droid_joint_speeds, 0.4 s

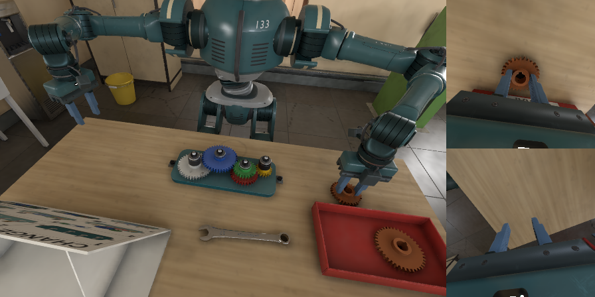R joints 84 85 -75 114 -87 99 -47, 365 -410 120, -1 0 -100, 97 -25 -1, 46. L joints 86 70 -95 106 -94 82 -143, 423 351 22, -1 0 -100, 0 100 0, 36. Torso joints 359. Base. Camera 822 56 502, -71 -10 -69, -16 99 3

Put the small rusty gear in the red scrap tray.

[0.00, 0.01, 0.00, 0.00, 0.00, 0.00, 0.00, 0.58, 0.05, 0.01, 0.04, 0.02, 0.04, 0.07, 0.00, 0.77, 0.000, 0.000, 0.000, 0.000]
